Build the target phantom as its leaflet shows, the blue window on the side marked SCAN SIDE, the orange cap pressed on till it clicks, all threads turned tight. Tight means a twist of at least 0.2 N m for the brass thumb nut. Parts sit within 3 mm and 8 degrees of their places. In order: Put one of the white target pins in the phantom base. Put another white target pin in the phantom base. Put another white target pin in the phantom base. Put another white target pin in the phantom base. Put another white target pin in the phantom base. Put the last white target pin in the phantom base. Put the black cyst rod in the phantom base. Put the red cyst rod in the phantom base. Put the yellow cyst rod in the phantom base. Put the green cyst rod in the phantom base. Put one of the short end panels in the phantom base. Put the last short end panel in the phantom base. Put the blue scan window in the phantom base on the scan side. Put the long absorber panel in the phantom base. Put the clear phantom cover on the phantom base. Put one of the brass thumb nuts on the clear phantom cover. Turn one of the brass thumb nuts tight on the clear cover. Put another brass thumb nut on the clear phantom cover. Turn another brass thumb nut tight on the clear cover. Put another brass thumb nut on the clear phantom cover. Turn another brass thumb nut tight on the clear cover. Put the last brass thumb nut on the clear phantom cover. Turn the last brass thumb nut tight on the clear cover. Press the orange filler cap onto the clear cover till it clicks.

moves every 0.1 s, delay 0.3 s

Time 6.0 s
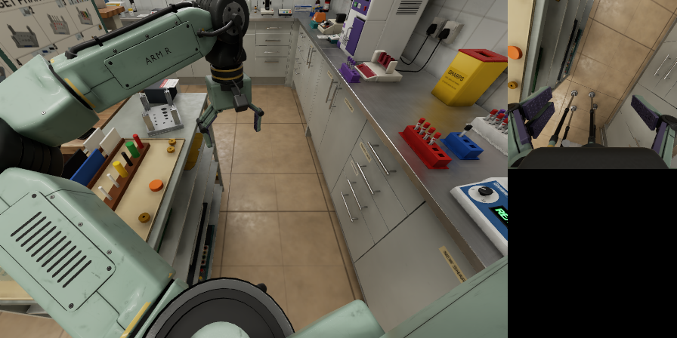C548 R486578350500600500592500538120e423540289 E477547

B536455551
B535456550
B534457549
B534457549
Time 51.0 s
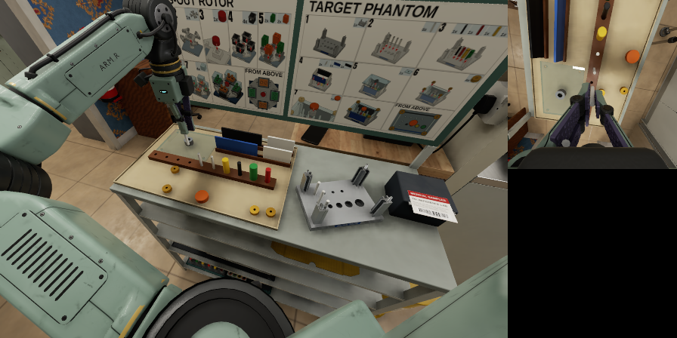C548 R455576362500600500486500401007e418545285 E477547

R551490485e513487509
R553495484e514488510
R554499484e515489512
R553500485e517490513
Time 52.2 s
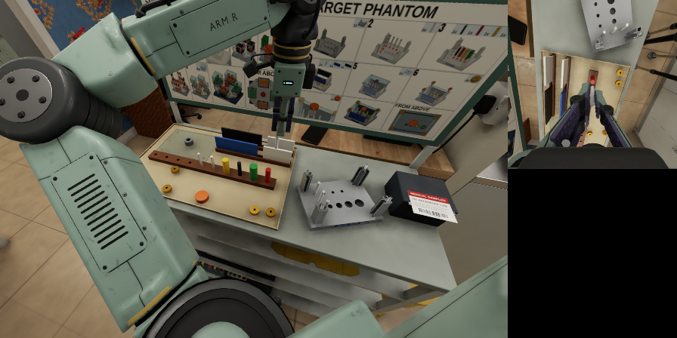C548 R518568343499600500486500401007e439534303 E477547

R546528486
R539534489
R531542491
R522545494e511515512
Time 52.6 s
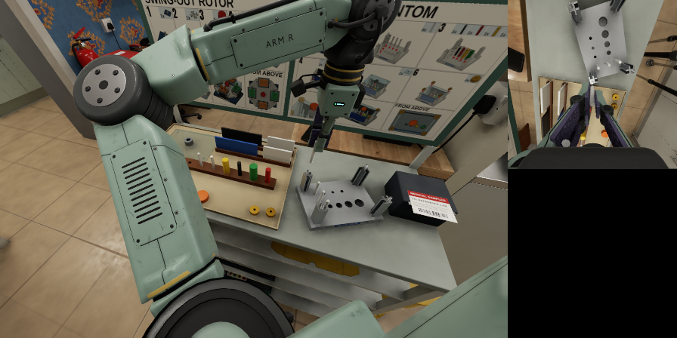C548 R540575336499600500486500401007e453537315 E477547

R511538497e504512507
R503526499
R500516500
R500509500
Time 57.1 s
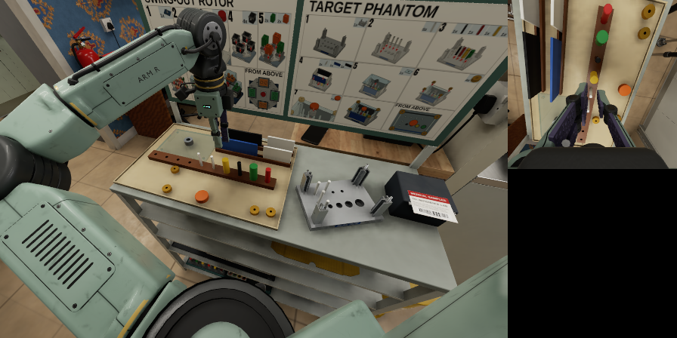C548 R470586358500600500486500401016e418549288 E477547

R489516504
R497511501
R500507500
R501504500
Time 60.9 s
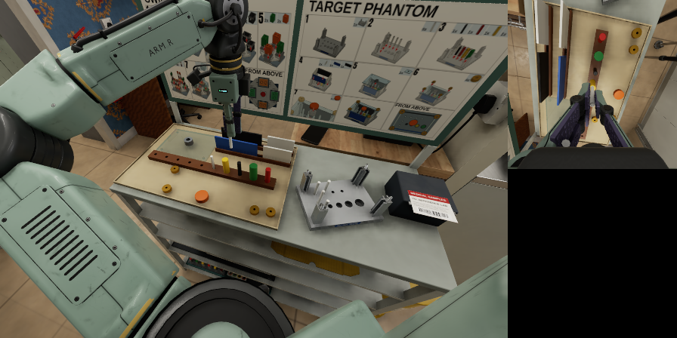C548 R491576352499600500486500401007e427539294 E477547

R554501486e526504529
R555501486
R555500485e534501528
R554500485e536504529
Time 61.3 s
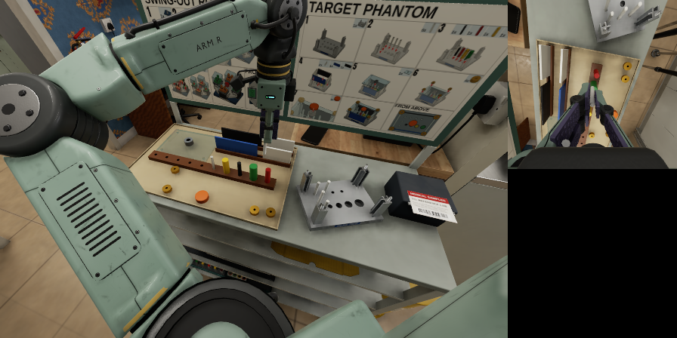C548 R514576346499600500486500401007e437537304 E477547

R553502486e538501524
R552505487e539498519
R550513487e538510523
R544524488e533517523
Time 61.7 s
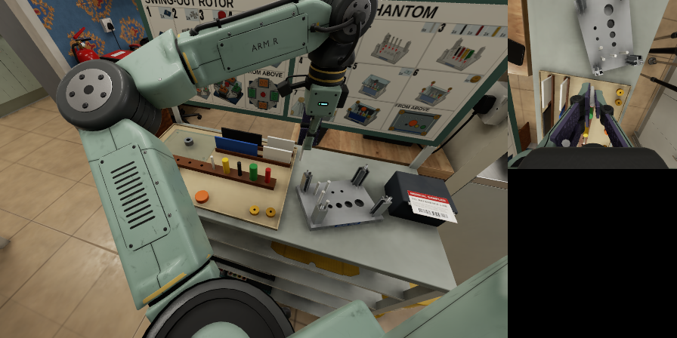C548 R537576339499600500486500401007e453537315 E477547

R533537491e523518517
R522543494e512518512
R511539497e504516508
R504527499
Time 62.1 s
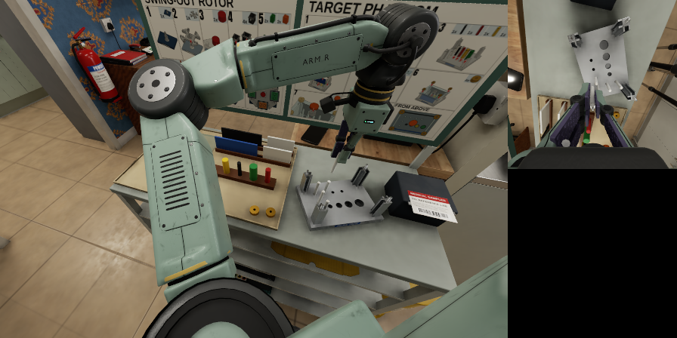C548 R554583335499600500486500401007e466540323 E477547

R500516500
R499509500
R499505501
hold
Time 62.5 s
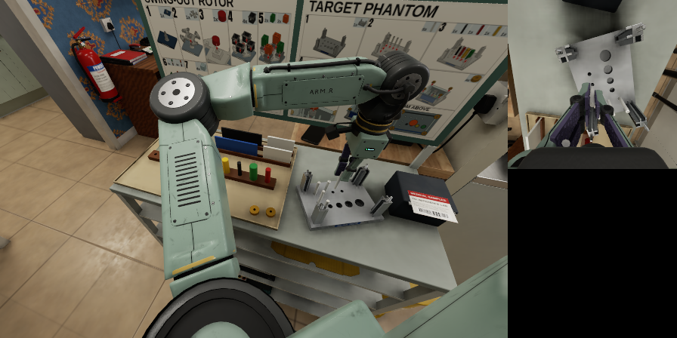C548 R559598333500600500486500401007e470547327 E477547

R500501500
hold
hold
hold
R500505500
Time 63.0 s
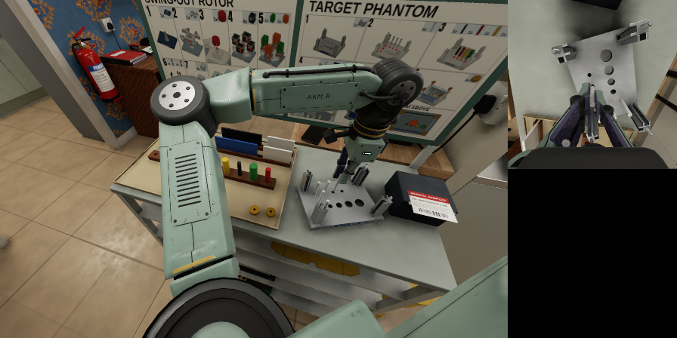C548 R559600333500600500486500401007e469548327 E477547

R500510500
R500514500
R500513500
R500509500
hold
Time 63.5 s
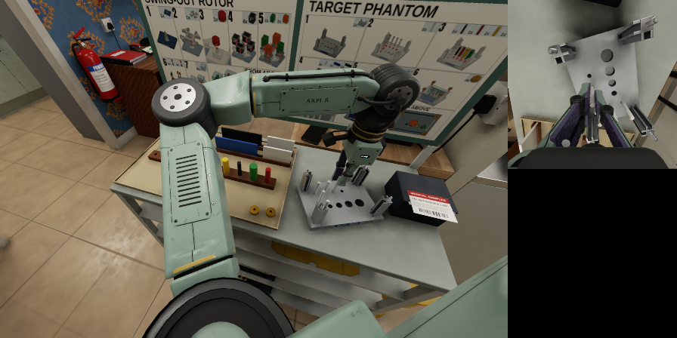C548 R559603334500600500486500401007e469550328 E477547

hold
R500502500500500500510
R500502500500500500509
hold
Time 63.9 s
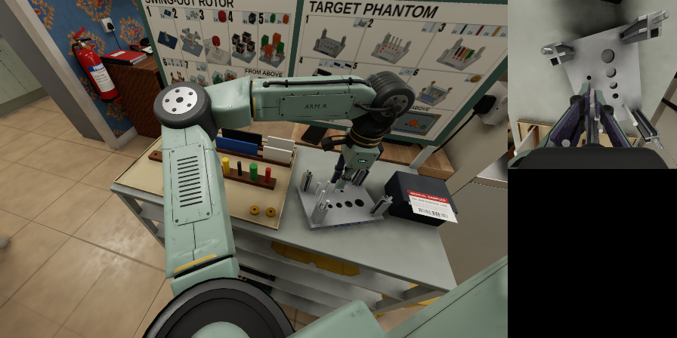C548 R559605334500600500486500401007e469551328 E477547

hold
hold
hold
R500495500
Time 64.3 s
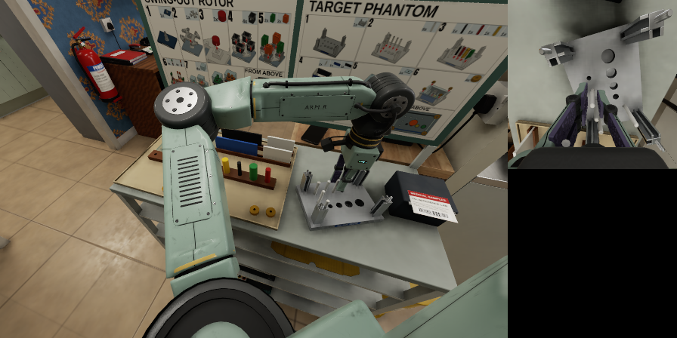C548 R559606333500600500486500401016e469551328 E477547

R499486500e499491497
R495473502e496486494
R489461503e492483491
R480456505e485483488
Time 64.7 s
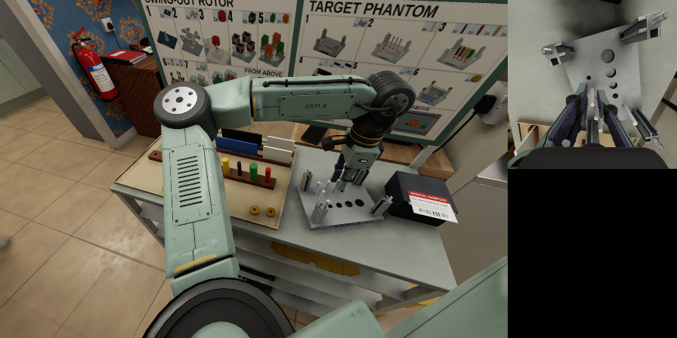C548 R559604333500600500486500401016e469551328 E477547

R469459508e477487486
R458467511e470493485
R453478513e464499484
R448486514e461504482
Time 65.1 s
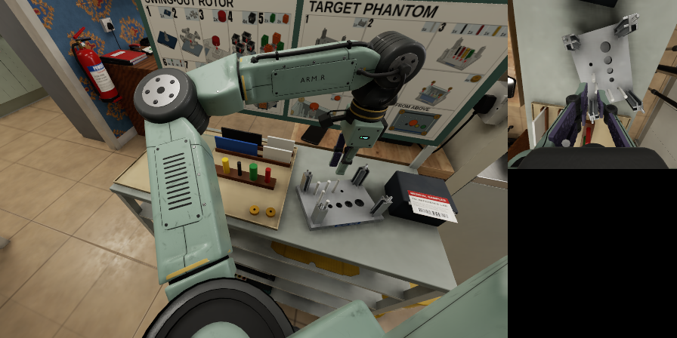C548 R550585336500600501486501401016e463543323 E477547

R447493513e462508482
R446497514e463511481
R446499515e465511480
R446501515e467504474
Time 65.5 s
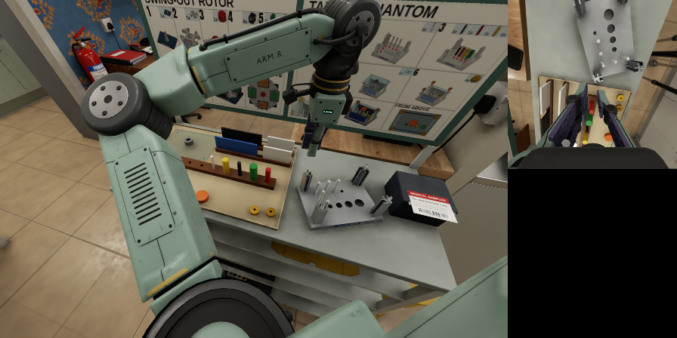C548 R529579341500600500486500401016e447544315 E477547

R446501514e469496469
R445502514e472501472
R446504514e475500472
R447508514e478498471
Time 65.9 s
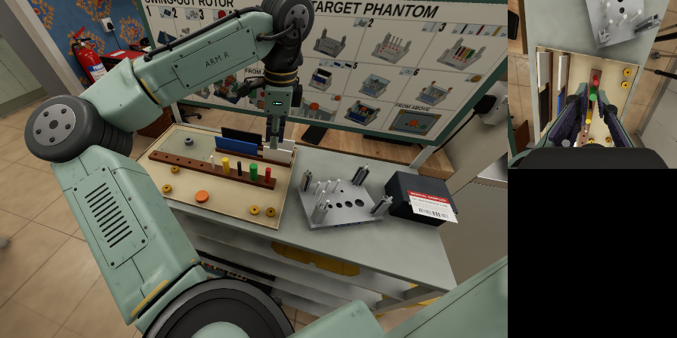C548 R506578348500600500486500401016e432546305 E477547

R448511514e480504476
R449516513e481513481
R455525512e484510481
R468528509e489503483
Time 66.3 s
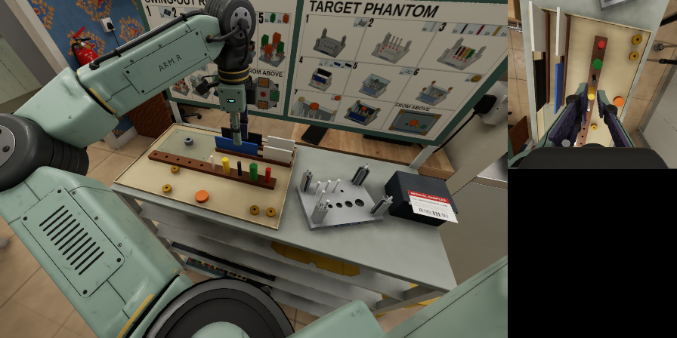C548 R483581354500600500486500401016e422548293 E477547

R481525505e493502489
R494518502e496505496
R499512501e498505499
R500507500
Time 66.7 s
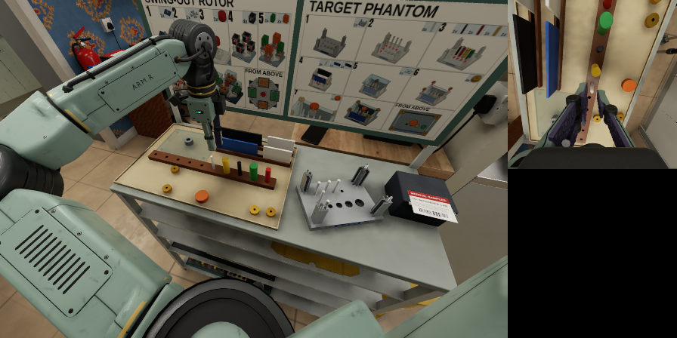C548 R469592358500600500486500401016e417551287 E477547

hold
R500501500
R500501500
hold
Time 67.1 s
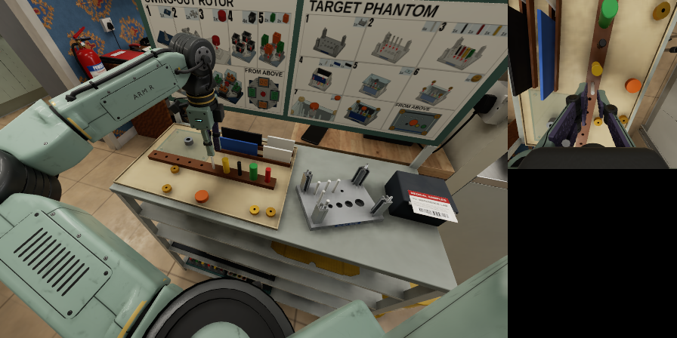C548 R468595358500600500486500401016e416552286 E477547

hold
hold
R500509500
R500517500
R500521500
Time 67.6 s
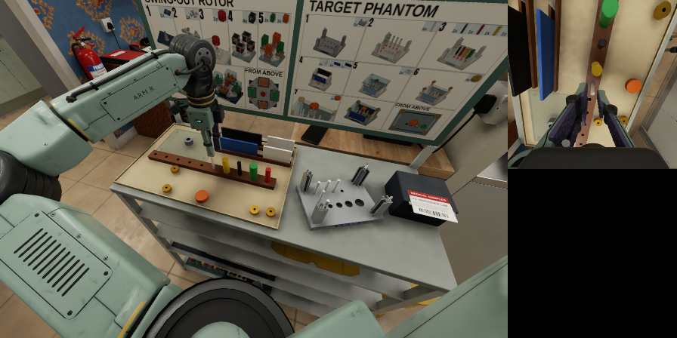C548 R468596358500600500486500401016e416552286 E477547

R500520500
R500513499
R500504500
hold
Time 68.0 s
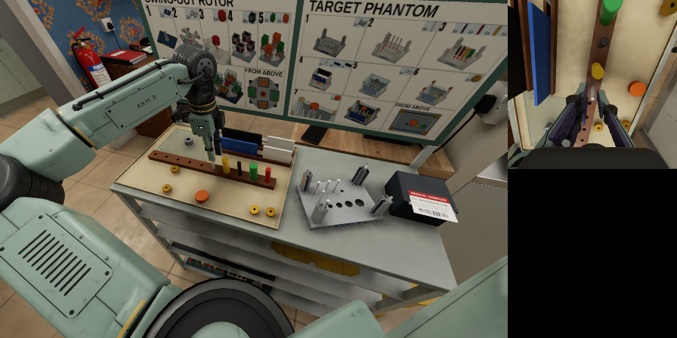C548 R468601358500600500486500401016e415555287 E477547

R500500500500500500484
Re500497499
hold
R500500500
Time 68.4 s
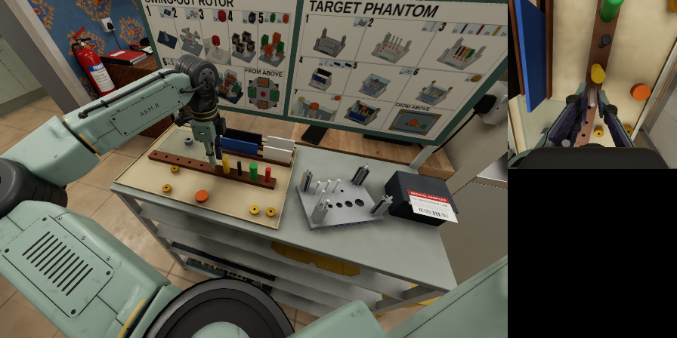C548 R468605358500600500486500401016e414557287 E477547

hold
hold
hold
hold
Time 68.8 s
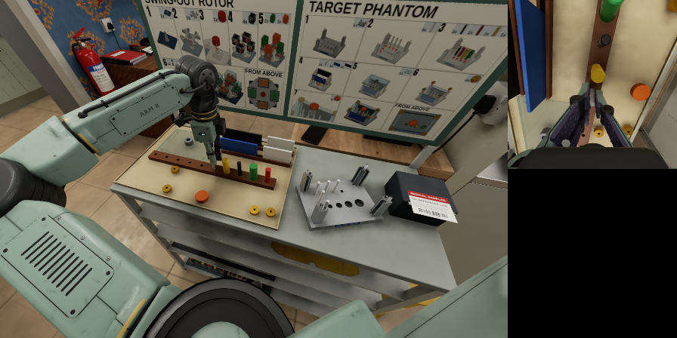C548 R468605358500600500486500401007e414557286 E477547

hold
hold
R500491500
R500480500
R502465500e506482500
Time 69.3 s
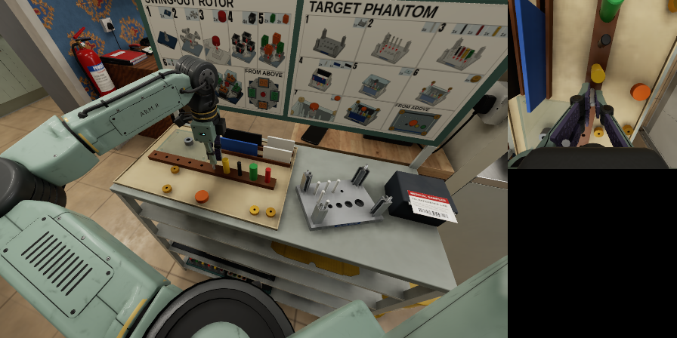C548 R468605358500600500486500401007e414557286 E477547

R506454499e510475502
R515449496e513473505
R525452494e516474508
R535462492e519476511
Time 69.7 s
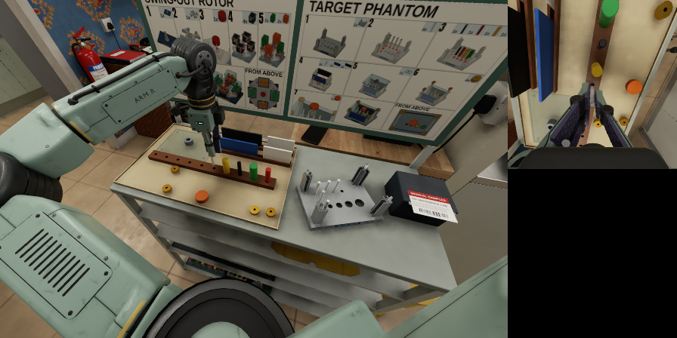C548 R469591358500600501486500401007e417550287 E477547

R543471490e521478514
R550479488e522481516
R553487488e522484517
R553494488
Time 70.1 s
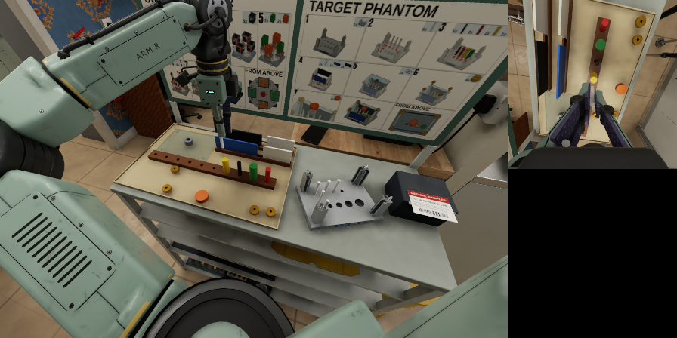C548 R481575355500600500486500401007e422542289 E477547

R554498488e524500527
R554500487e526503528
R555501487e529499526
R555500487e532503529
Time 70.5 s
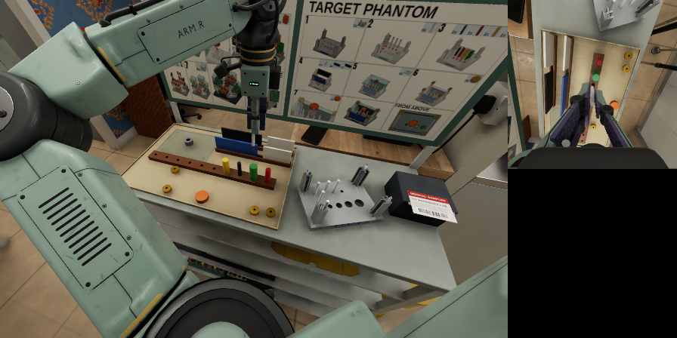C548 R506570349499600500486500401007e435535300 E477547

R554500488
R553502488
R554504487500500499500e540506525
R554508487e541510525
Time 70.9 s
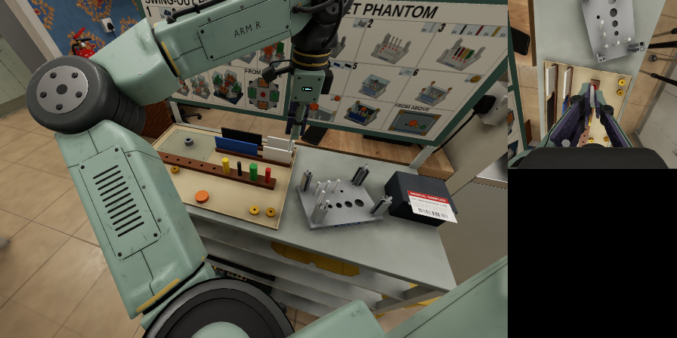C548 R530571343499600500486500401007e449535312 E477547

R552514489e540506519
R547523490e535503513
R541532490e530508512
R529543493e519515512
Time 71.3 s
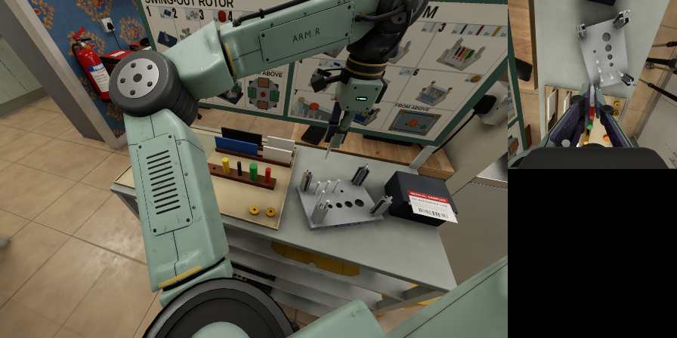C548 R552574338499600500486500401007e467537321 E477547

R516547497e508519511
R506540499e500517508
R501528500e497512505
R500516500e497506502
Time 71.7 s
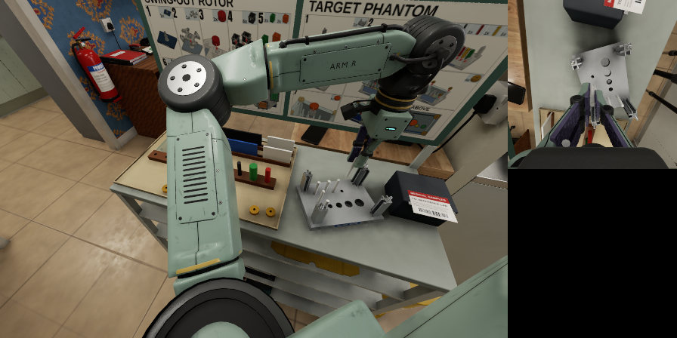C548 R565588335499600500486500401007e476540325 E477547

R500510500
R499505500
hold
R500501500
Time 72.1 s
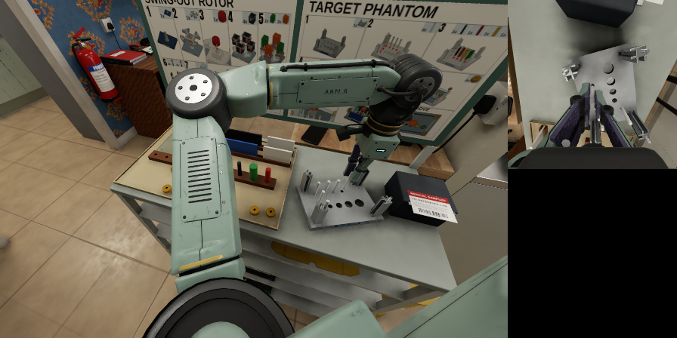C548 R566599334500600500486500401007e476545327 E477547

hold
R500500500
hold
hold
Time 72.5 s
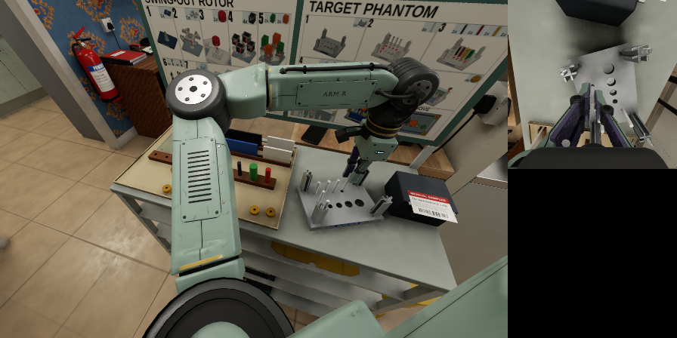C548 R566600334500600500486500401007e476546328 E477547

hold
R500505500
R500511500
R500514500
R500513500
R500508500
R500503500
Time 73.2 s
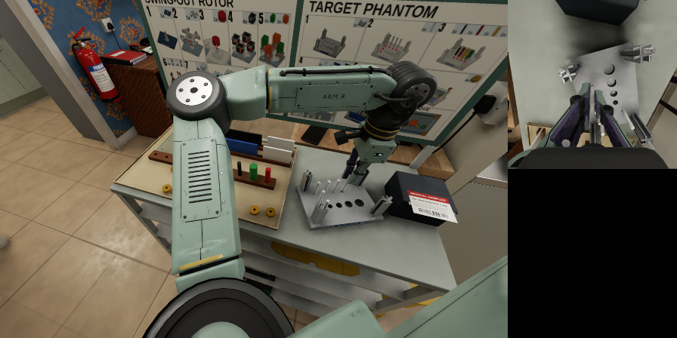C548 R566603334500600500486500401007e476548328 E477547

hold
hold
R500502500500500500510
R500502500500500500509
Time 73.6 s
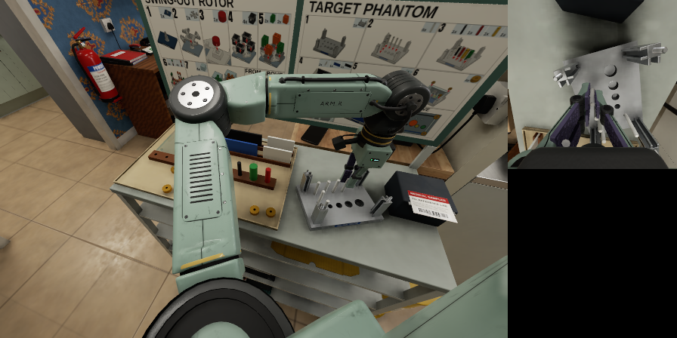C548 R566605334500600500486500401007e476549329 E477547

hold
hold
R499494500
R498486501
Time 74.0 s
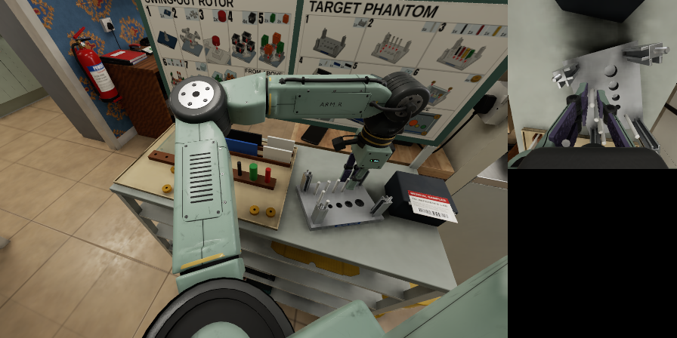C548 R566606334500600500486500401016e476549329 E477547

R492474502e494487494
R482462504e486483490
R470460506500501500505e475484487
R459469509e466491485
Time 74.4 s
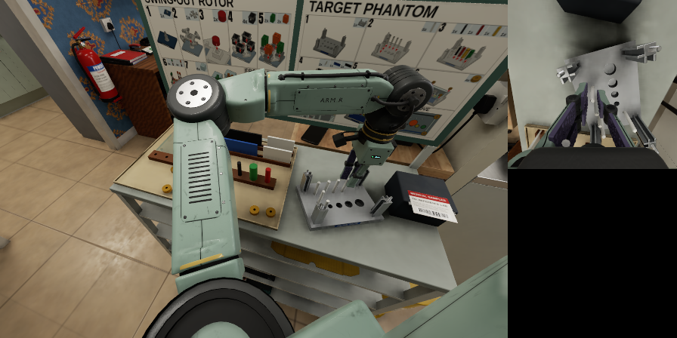C548 R564600335500600500486500401016e475546327 E477547

R450478511e459497484
R446486511499501500500e457503483
R445493511e457507482
R445498512500501501500e459510481
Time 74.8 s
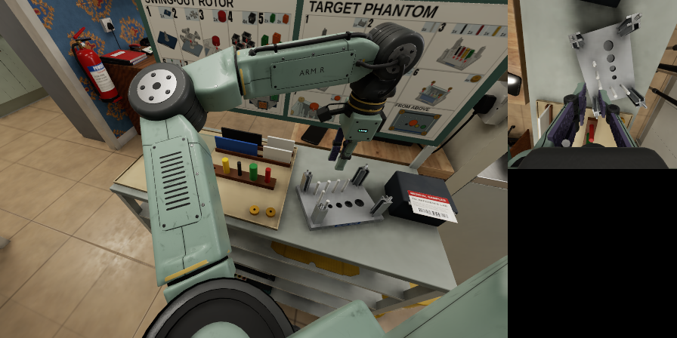C548 R548586338501600501486501401021e461542321 E477547

R443500512500501501500e460512479
R443501512500501501500e462513478
R444503511499501501500e465513477
R445506512499502501500e466505471
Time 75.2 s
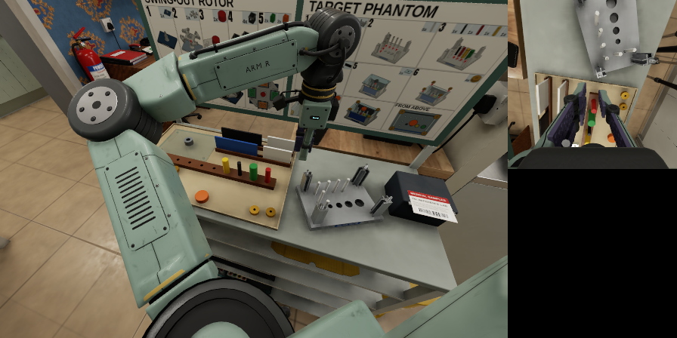C548 R527584343501600500484501401021e446544315 E477547

R445510512e469500468
R449514511e473506472
R458519509e478513479
R476520505500501500500
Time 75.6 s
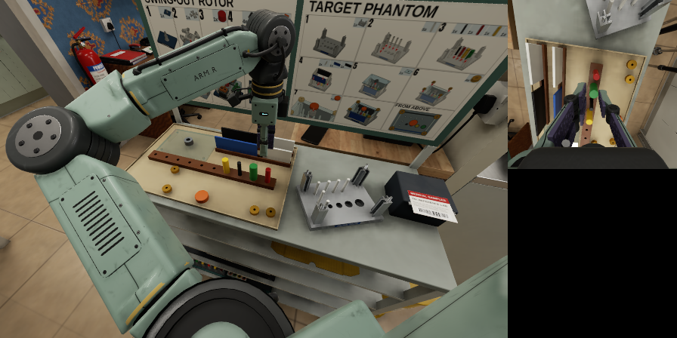C548 R504585348501600500482500402021e430549304 E477547

R489517502
R497511501501500501500
R499507500
R500504500
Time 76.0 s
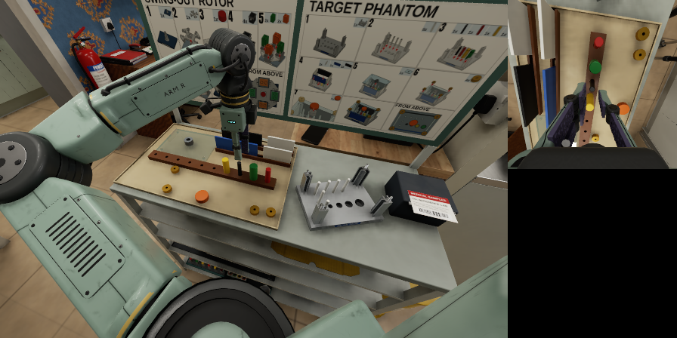C548 R488594351501600499481500402021e421555295 E477547

hold
hold
hold
hold
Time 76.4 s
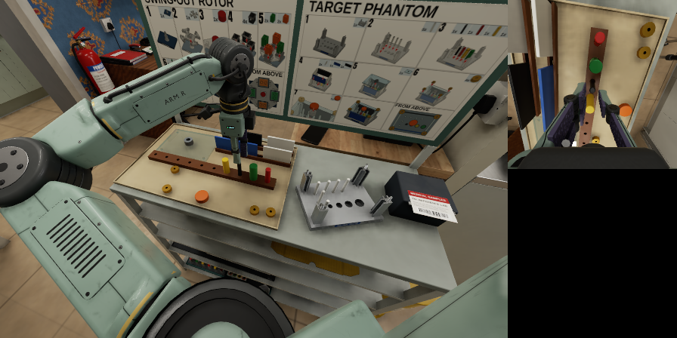C548 R488596351500600500481500402021e420556295 E477547

R500509500
R500518500
R500522500
R500520500e497508499
R501512499e498504499
Re499501499
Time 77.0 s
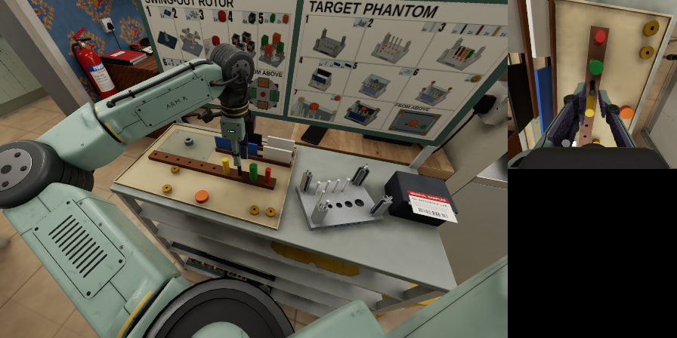C548 R488601351500600500481500402021e419559296 E477547

hold
R500500500500500500479
hold
hold
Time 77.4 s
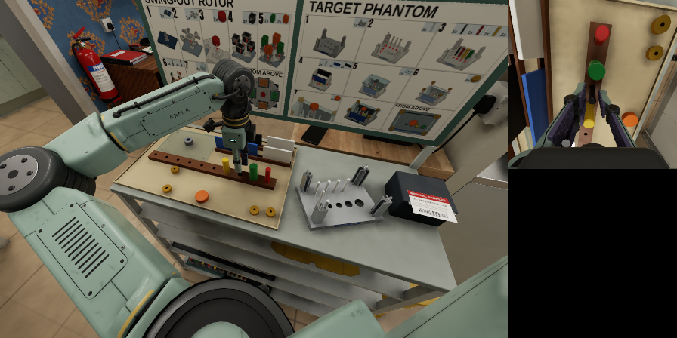C548 R488605351500600500481500402021e419560295 E477547

hold
hold
hold
hold
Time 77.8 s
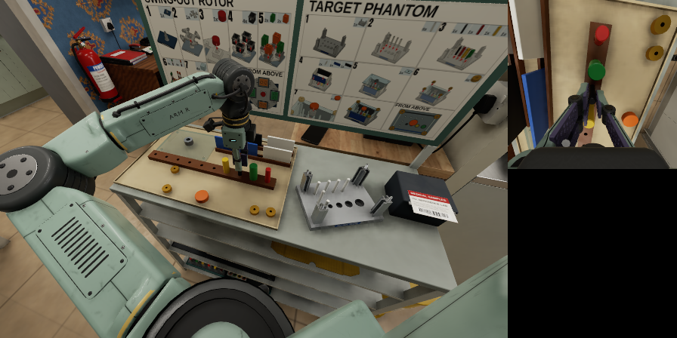C548 R488605351500600500481500402010e419560295 E477547

hold
R500491500
R500479500
R501464500e506480500
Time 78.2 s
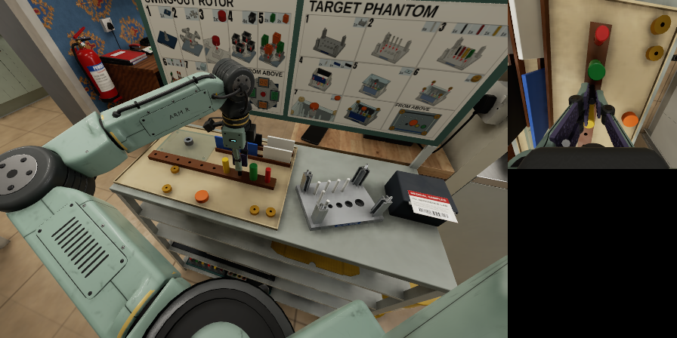C548 R488605351500600500481500402010e419560295 E477547

R503453499e509474501
R513450494e513472504
R525456488e517474508
R538469483e521476511
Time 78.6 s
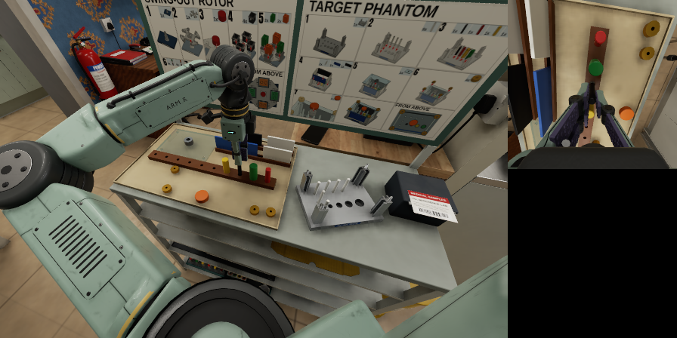C548 R489594351500600500482500402010e421553295 E477547

R547481479e523479514
R551492477e524483516
R553497476e526485517
R552501477e528486517
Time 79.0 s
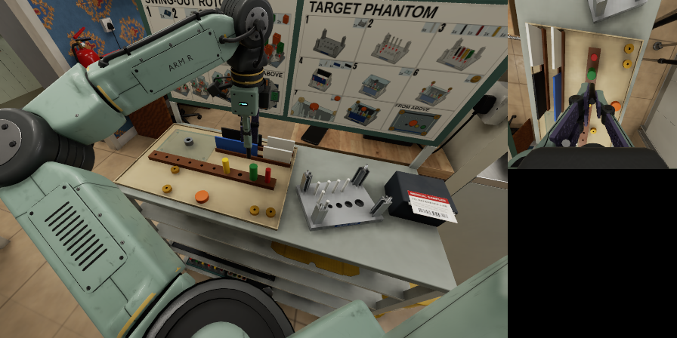C548 R501577345499600500482500402010e430542300 E477547

R553501476e532493523
R552501476e534501528
R551504477e536501526
R550513478e538509528
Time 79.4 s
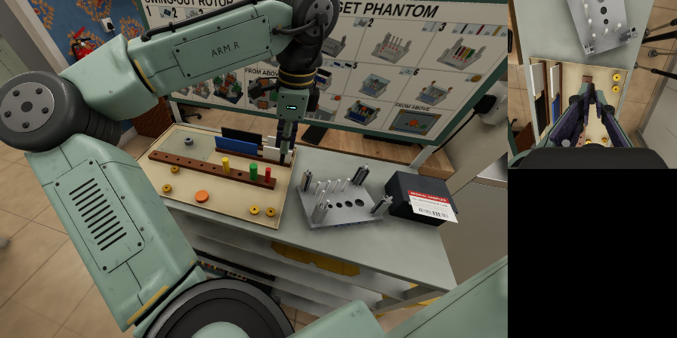C548 R523576335499600500482500402009e443536308 E477547

R544523480e535513525
R532536486e524514518
R521544490e513515513
R509539496e502514508
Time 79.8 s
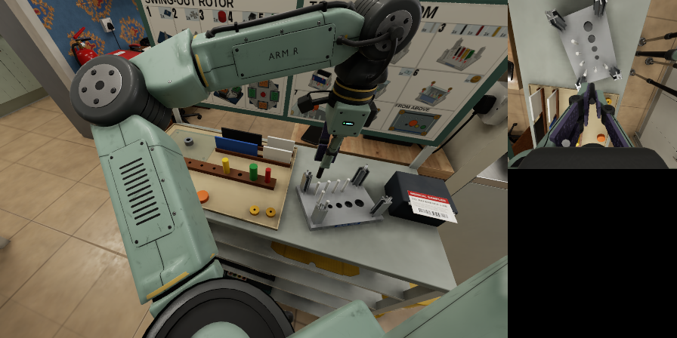C548 R544579325499600500481500402009e459539319 E477547

R502528499
R499517500
R499509500
R500505501
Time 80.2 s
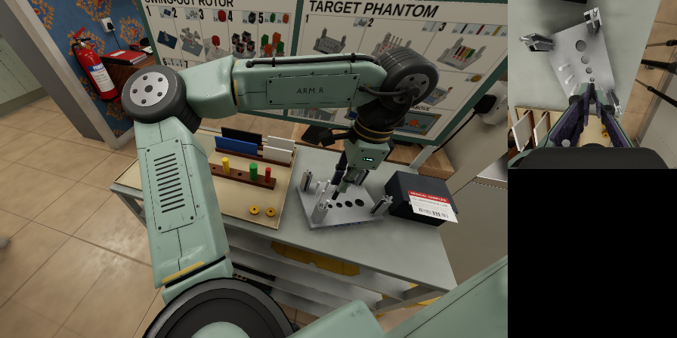C548 R552594322499600500481500402009e463543323 E477547

R500503501
hold
hold
hold
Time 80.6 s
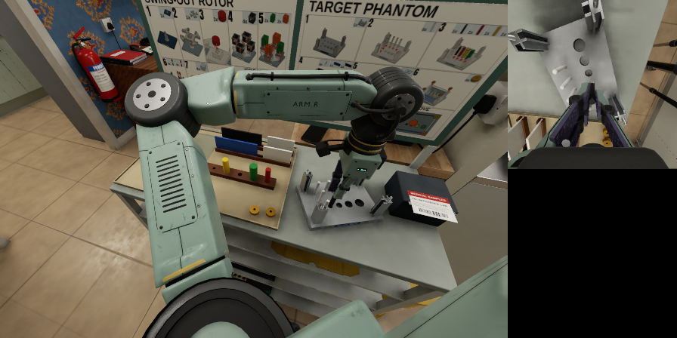C548 R552599322500600500481500402010e462546324 E477547

R500505499
R501511499
R501514499
R500513500
